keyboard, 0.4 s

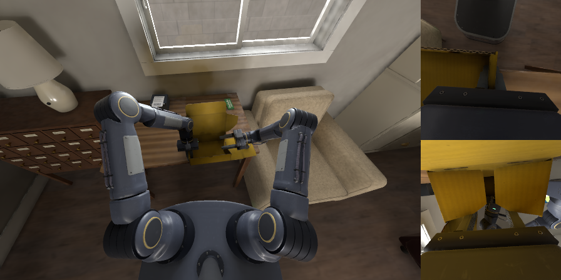R 70 664 456, -98 14 -13, 13 1 -99, 60. L -117 721 385, 4 94 -34, -99 0 -13, 9. Base. Head 0 54. Camera 1504, 0 81 58, 100 0 0

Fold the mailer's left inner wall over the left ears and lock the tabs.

L> d1 f8 s1 z7
